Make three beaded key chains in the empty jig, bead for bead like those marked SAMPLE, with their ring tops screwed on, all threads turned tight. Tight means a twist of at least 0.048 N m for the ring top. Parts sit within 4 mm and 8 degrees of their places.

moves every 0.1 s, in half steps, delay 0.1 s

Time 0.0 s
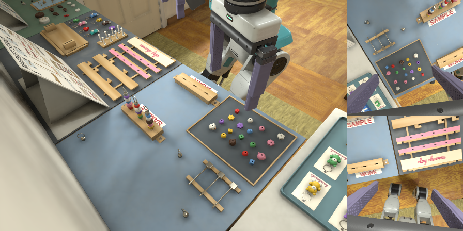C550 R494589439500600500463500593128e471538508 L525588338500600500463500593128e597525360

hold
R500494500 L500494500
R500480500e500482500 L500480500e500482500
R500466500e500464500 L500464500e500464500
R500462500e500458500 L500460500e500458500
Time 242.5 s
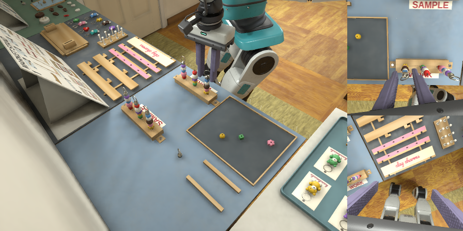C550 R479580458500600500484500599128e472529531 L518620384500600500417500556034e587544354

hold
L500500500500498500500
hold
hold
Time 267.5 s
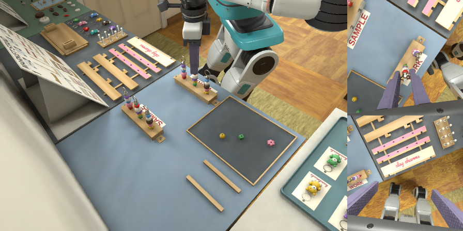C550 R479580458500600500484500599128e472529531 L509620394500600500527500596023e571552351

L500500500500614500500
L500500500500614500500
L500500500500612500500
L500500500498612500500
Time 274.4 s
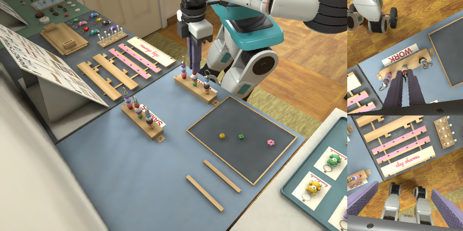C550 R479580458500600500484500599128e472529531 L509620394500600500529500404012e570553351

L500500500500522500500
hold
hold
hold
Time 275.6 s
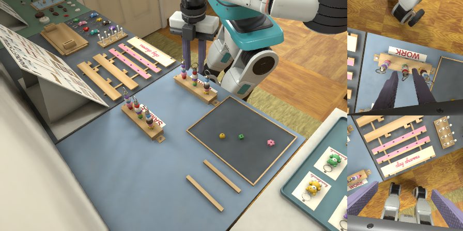C550 R479580458500600500484500599128e472529531 L509620394500600499594500465034e570553351

L500500500500386500500
L500500500500388500500
L502500500500388500500
L502500500500388500500
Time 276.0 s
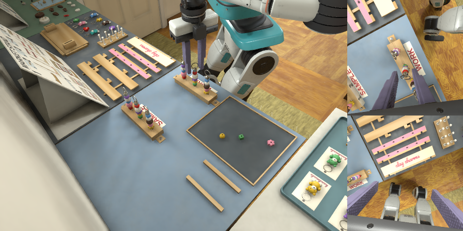C550 R479580458500600500484500599128e472529531 L509620394500600500588500548034e570553351

L500500500500388500500
L498500500500388500500
L500500500500388500500
L500500500500388500500
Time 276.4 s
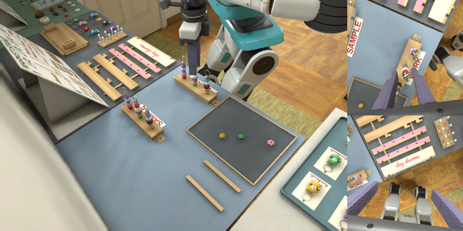C550 R479580458500600500484500599128e472529531 L509620394500600500521500598034e571553351

L500500500500388500500
L500500500500388500500
L500500500500388500500
L500500502500388500500
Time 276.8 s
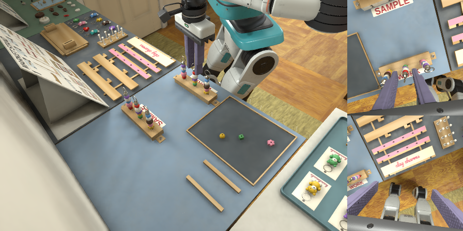C550 R479580458500600500484500599128e472529531 L509620394500600500440500580034e571553351

L500500502500388500500
L500500500500388500500
L500500500500394500483
L500500500500434500500
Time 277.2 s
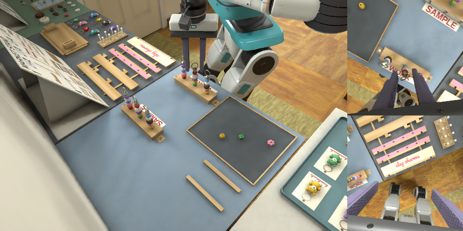C550 R479580458500600500484500599128e472529531 L509620394500600500400500507034e571553351

hold
hold
L500500500500500500500
hold
L500500500500500500492
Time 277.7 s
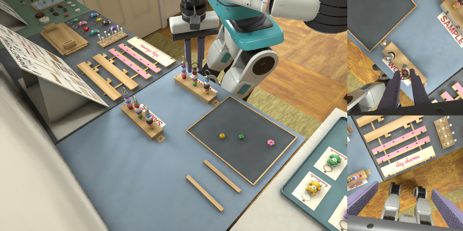C550 R479580458500600500484500599128e472529531 L509620394500600500401500488023e571553351

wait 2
L500500500502548500500
L500500500502598500500
L500500500500614500500
L500500500500614500500
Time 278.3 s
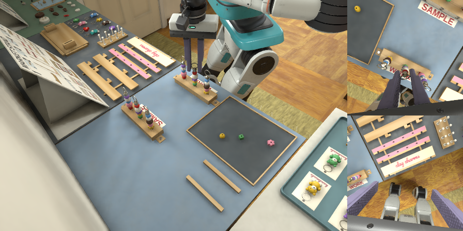C550 R479580458500600500484500599128e472529531 L509620394500600501406500535023e571553351

L500500500500614500500
L500500500500614500500
L500500500500614500500
L500500500500614500500
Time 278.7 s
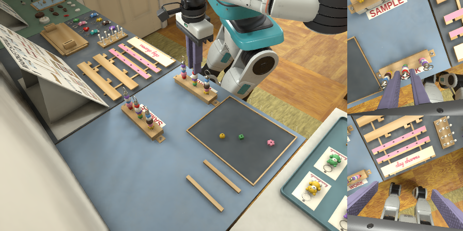C550 R479580458500600500484500599128e472529531 L509620394500600500466500594023e570554351

L500500500500616500500
L500500500500616500500
L500500500500614500500
L500500498500614500500
